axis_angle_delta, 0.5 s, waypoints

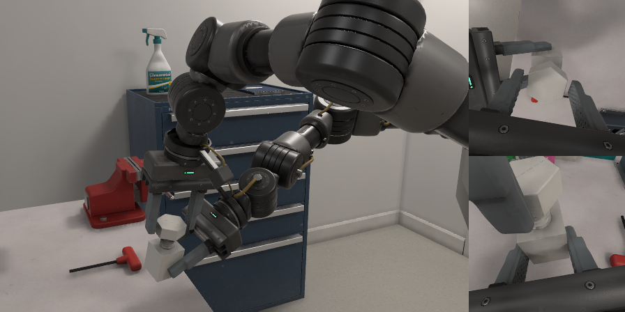R 631 321 69, 55 74 -40, 83 -48 27, 43. L 614 334 145, 27 -8 -96, 64 76 12, 57. Camera 298 928 435, 32 -91 -26, -94 -33 0

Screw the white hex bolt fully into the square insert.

right position: -0.1 0.0 0.1; rotation: 0.77 -0.55 0.33 0.1; gripper: 3.4
left position: 0.0 0.0 0.0; rotation: -0.19 0.23 0.95 3.0; gripper: 4.1
